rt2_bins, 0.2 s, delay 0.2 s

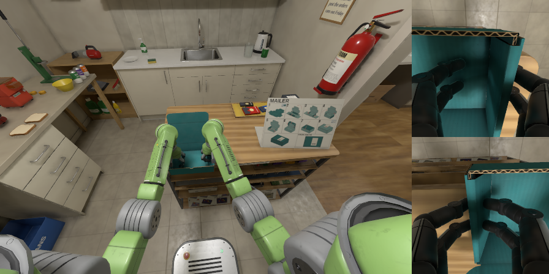R 523 -80 909, 12 0 -99, 1 100 0, 13, tips 18 -18 144, 18 11 140, -18 9 140, -18 -18 143. L 529 123 880, 5 4 -100, 2 100 4, 46, tips 18 33 146, 18 -29 147, -18 -33 147, -18 33 147. Base. Head -6 48. Camera 106 -12 1551, 67 -6 -74, -10 -99 0

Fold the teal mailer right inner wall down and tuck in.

0 128 126 128 128 128 128 255 128 129 127 128 127 127 128 127 127 128 129 126 128 128 128 128 128 128 110 128 128 128 128 127 128 128 128 128 128 128 128 128 128 128 128 128
